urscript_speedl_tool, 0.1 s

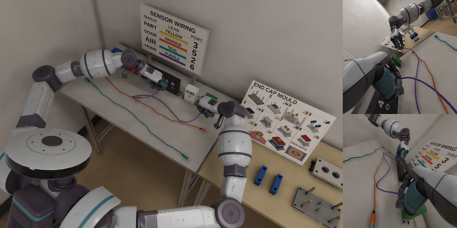R 221 1083 824, -9 95 30, -66 -28 70, 0, tips 24 47 132, 28 66 136, 9 56 79. L -12 1083 976, 33 94 2, -88 30 36, 0, tips 24 -46 133, 27 -67 135, 9 -55 81. Base. Camera 1183, 4 80 59, 100 -5 0

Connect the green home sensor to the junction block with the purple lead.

speedl(in_tool([-0.043, 0.001, 0.092, -0.03, 0.29, -0.32]), a=5) # right
rq_move(255) # right
set_thumb([0.000, 0.000, 0.000]) # right
set_index([0.000, 0.000, 0.000]) # right
set_middle([0.000, 0.000, 0.000]) # right
speedl(in_tool([-0.028, -0.063, 0.112, -0.05, 0.27, 0.15]), a=5) # left
rq_move(255) # left
set_thumb([0.000, 0.000, 0.000]) # left
set_index([0.000, 0.000, 0.000]) # left
set_middle([0.000, 0.005, 0.018]) # left
set_base([0.000, 0.000, 0.00])
